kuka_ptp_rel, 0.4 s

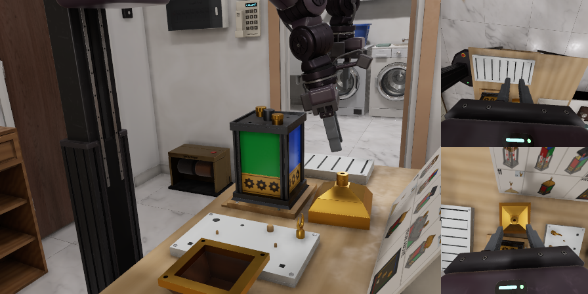R joints 84 0 -128 59 -45 1 -34, 589 -11 136, 24 4 -97, 18 -98 0, 49. L joints 96 39 -126 82 -59 9 43, 534 278 206, 0 0 -100, 100 0 0, 18. Torso joints 945. Base. Camera 758 -798 376, -47 83 -29, 88 47 -6

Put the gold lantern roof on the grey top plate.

R: PTP_REL {A1 -6.19, A2 0.14, A3 4.14, A4 -5.83, A5 0.54, A6 -3.03, A7 -9.87}
L: PTP_REL {A1 -0.04, A2 0.01, A3 -0.01, A4 0.00, A5 0.05, A6 -0.03, A7 0.00}
